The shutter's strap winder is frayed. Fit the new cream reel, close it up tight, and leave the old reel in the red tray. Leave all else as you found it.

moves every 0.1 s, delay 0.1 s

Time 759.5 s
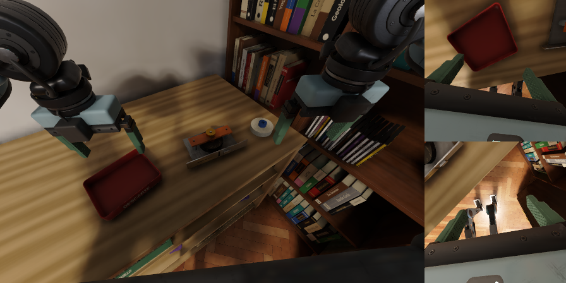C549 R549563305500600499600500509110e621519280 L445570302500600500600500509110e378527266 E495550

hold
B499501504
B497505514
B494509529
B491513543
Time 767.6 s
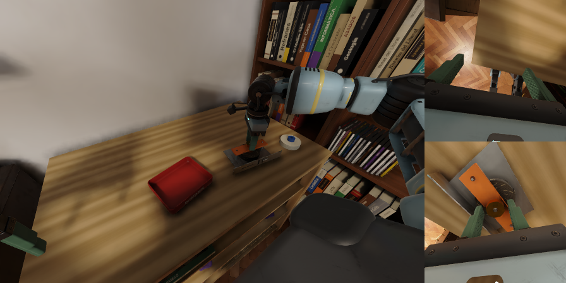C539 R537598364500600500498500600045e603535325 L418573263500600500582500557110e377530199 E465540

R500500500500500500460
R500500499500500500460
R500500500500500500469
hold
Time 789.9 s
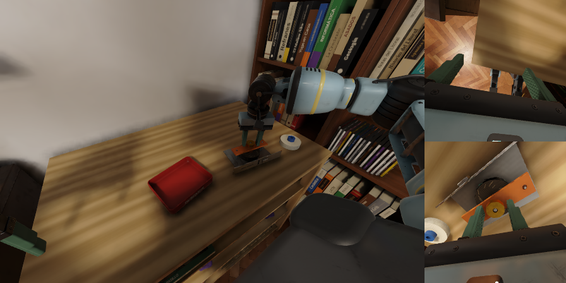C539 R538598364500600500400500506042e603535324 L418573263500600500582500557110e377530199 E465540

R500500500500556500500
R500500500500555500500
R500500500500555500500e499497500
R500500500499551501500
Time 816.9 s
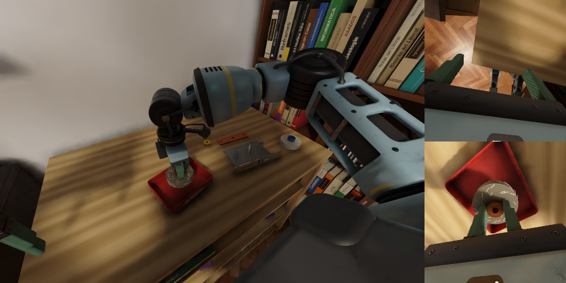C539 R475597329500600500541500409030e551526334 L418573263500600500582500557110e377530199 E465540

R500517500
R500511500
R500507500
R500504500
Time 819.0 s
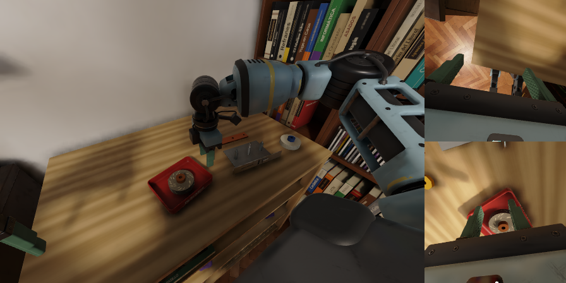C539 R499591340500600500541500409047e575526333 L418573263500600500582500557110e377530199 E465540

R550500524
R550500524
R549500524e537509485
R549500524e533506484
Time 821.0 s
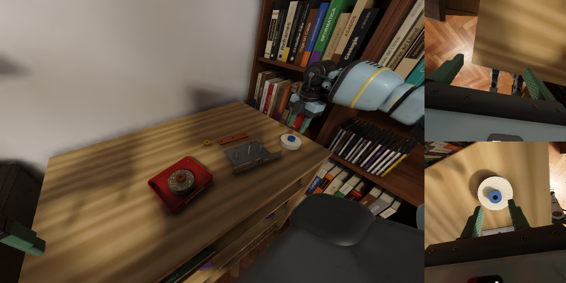C539 R586591381500600500541500409047e620541312 L418573263500600500582500557110e377530199 E465540

R500501500
R500505500
R501510500
R501517500
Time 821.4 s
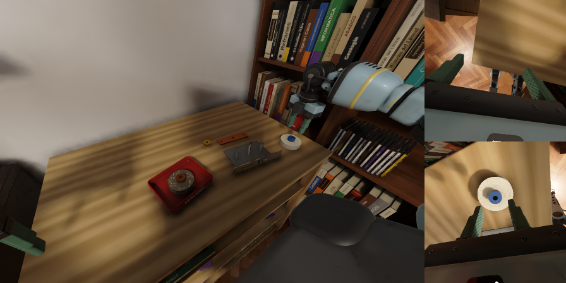C539 R586593381500600500541500409047e620541312 L418573263500600500582500557110e377530199 E465540

R500522500
R500522500
R500519500
R500514500
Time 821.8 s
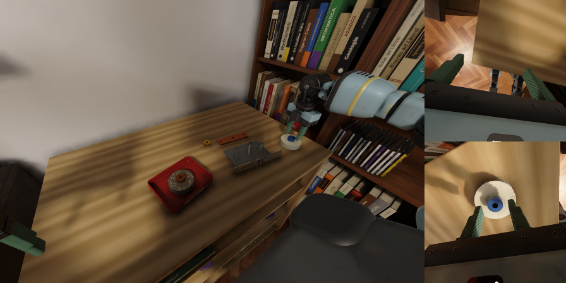C539 R587601381500600500541500409047e620542312 L418573263500600500582500557110e377530199 E465540

R500510500e501498500
Re501498500
R500501500
hold
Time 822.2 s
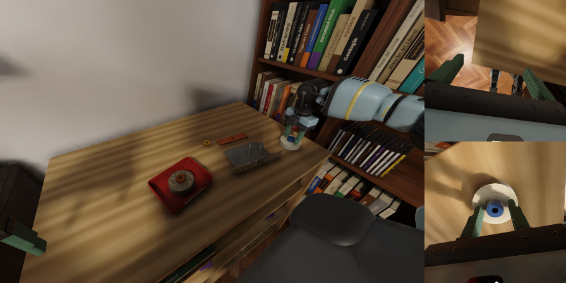C539 R587605381500600500541500409047e619543312 L418573263500600500582500557110e377530199 E465540

R500500500
R500500500500500500460
R500500500500500500460
R500500500500500500460
hold
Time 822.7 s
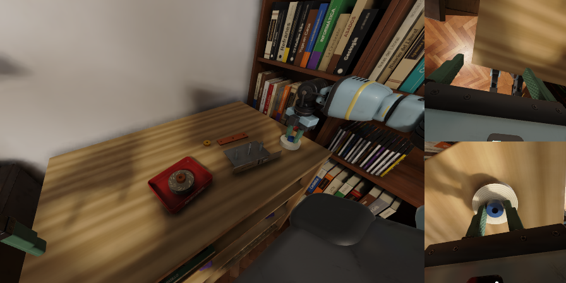C539 R587605381500600500541500409030e619543312 L418573263500600500582500557110e377530199 E465540

hold
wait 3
R500494500
R500486500
R499474500
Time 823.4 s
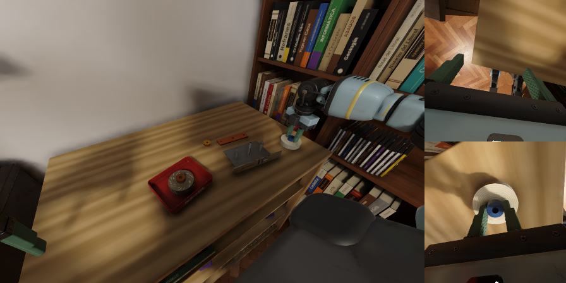C539 R587604381500600500541500409030e620543312 L418573263500600500582500557110e377530199 E465540

R497464499
R488461496
R478466493
R466479489e493491506 Le501500500
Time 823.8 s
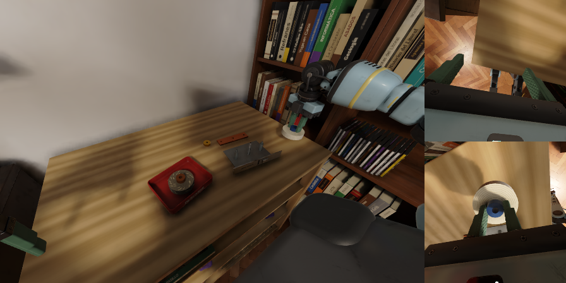C539 R583589380500600500541500409030e619541312 L418573263500600500582500557110e377530199 E465540

R458491486e490492508
R454498485e489491508
R454501485
R456501486
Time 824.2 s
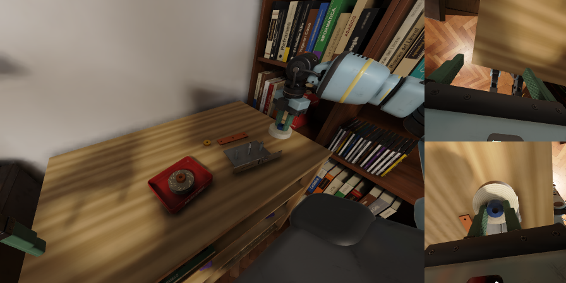C539 R565585374501600500541500409030e616537315 L418573263500600500582500557110e377531199 E465540

R461502487
R471501490
R483500494
R493500497
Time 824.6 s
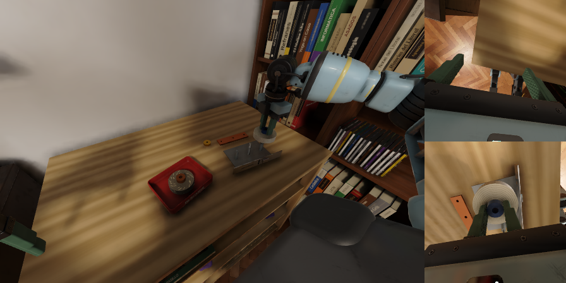C539 R550586370501600500541500409030e610534320 L418573263500600500582500557110e377530199 E465540

R498500499
hold
hold
R495500498
R489501495
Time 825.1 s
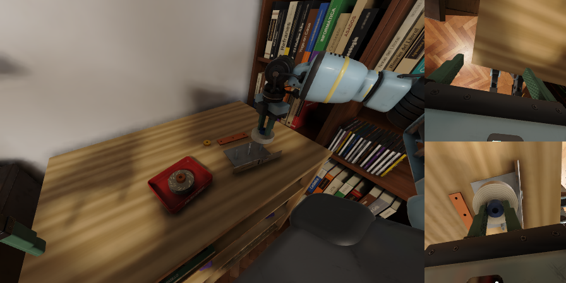C539 R549586369500600500541500409030e609534321 L418573263500600500582500557110e377530199 E465540

R481501492
R476502490
R479502490
R485501493
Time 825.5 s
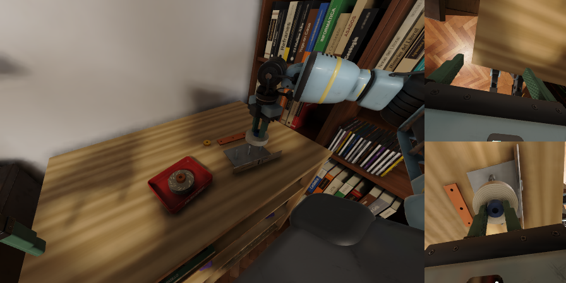C539 R542587366501600500541500409030e605533323 L418573263500600500582500557110e377530199 E465540

R493500497
R498500499
R500503500500500501500
R500505500
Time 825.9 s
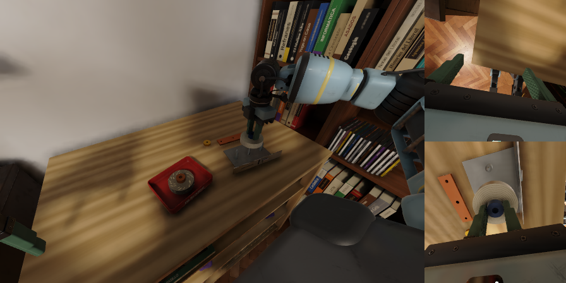C539 R538587364501600500541500409030e603533324 L418573263500600500582500557110e377530199 E465540

R500506500
R500506500
R500504500
hold
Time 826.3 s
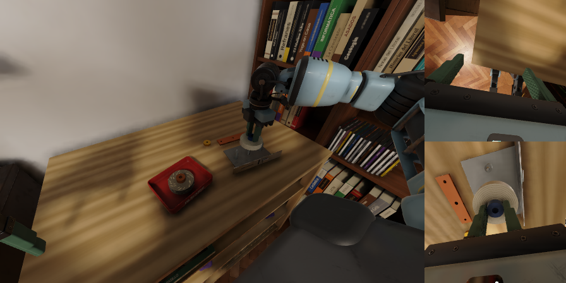C539 R538590364500600500541500409030e604534324 L418573263500600500582500557110e377530199 E465540

hold
R500506500e499497500
R500513500
R500518500
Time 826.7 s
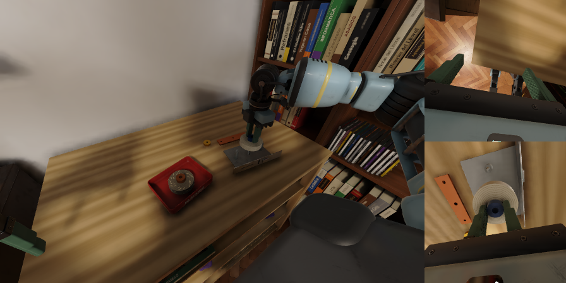C539 R538591364500600500541500409030e603533324 L418573263500600500582500557110e377530199 E465540

R500520500
R500520500
R500518500
R500514500
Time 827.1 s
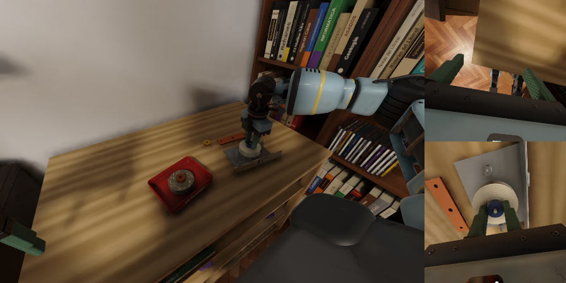C539 R538600364500600500541500409030e603535324 L418573263500600500582500557110e377530199 E465540

R500509500
R500505500
hold
hold
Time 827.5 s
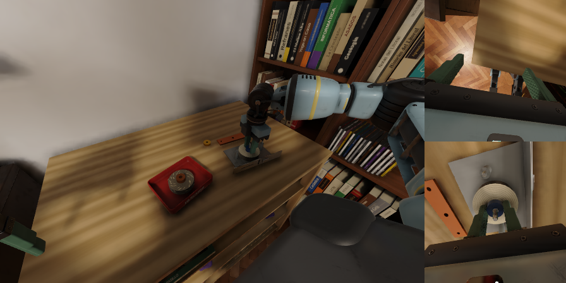C539 R538604364500600500541500409030e603537325 L418573263500600500582500557110e377530199 E465540

hold
R500501500500500500517
hold
hold
hold
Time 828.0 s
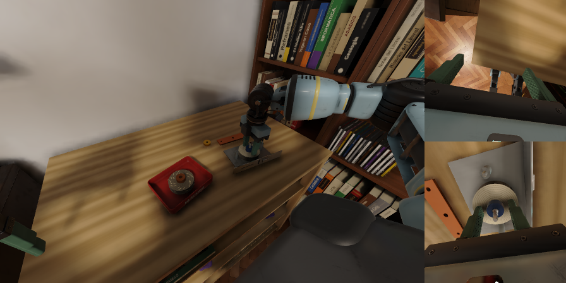C539 R538604364500600500541500409047e603537325 L418573263500600500582500557110e377530199 E465540

R501497500
R500491500
R500480500
R500469500
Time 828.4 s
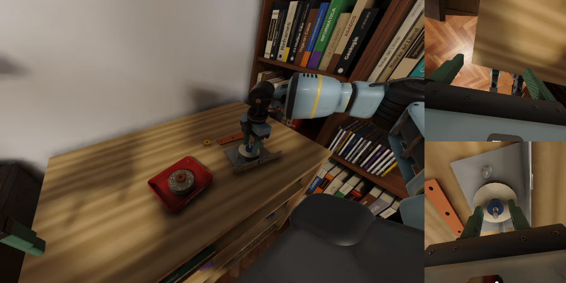C539 R538602364500600500541500409047e603536324 L418573263500600500582500557110e377530199 E465540

R497468505500500500506
R493476513
R487487525e478488510
R481497536
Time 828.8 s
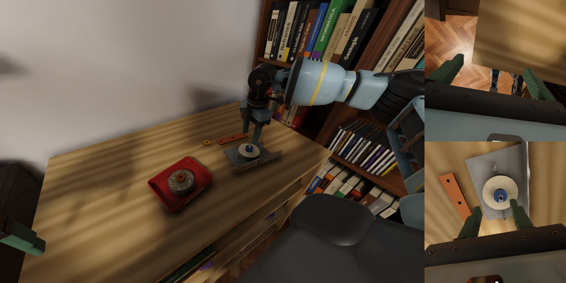C539 R536590368499600500541500409053e601533325 L418573263500600500582500557110e377530199 E465540

R478503541
R479505540
R483504533
R488503522
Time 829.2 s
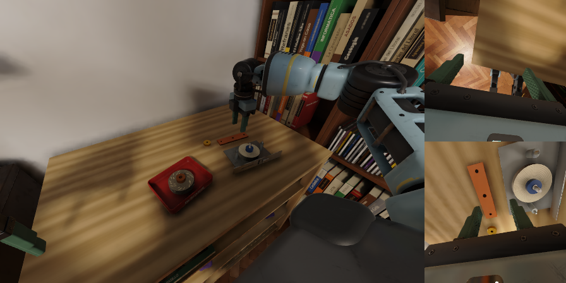C539 R527591385500600500541500409053e585531332 L418573263500600500582500557110e377530199 E465540

R494502513
hold
R500500501
hold
